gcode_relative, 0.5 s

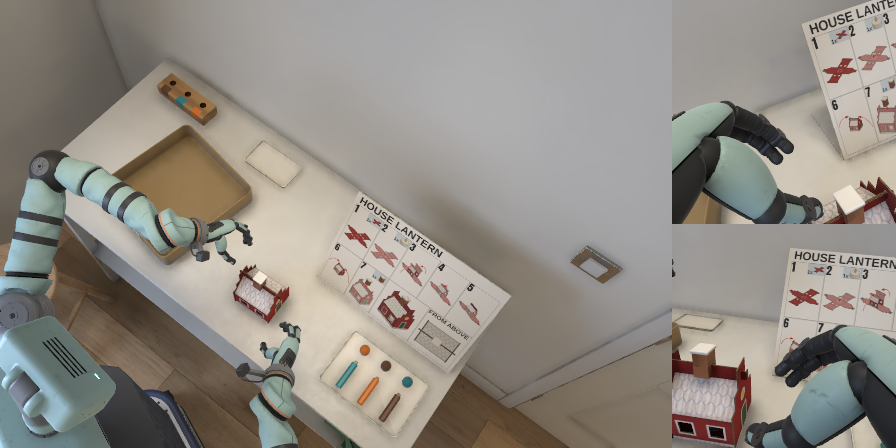R 525 -58 192, -4 67 -74, 98 16 9, 46, tips 13 10 104, 18 68 105, 3 69 105. L 556 139 249, 18 -48 -86, -92 -39 3, 43, tips 13 -11 105, 18 -67 105, 3 -67 105. Base. Camera 369 -371 1549, 28 31 -91, 83 -55 7

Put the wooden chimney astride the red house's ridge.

T1 G91 G1 X0.0 Y0.0 Z0.0 A0.0 B0.0 C0.0 S45.7
T2 G91 G1 X0.0 Y0.6 Z1.5
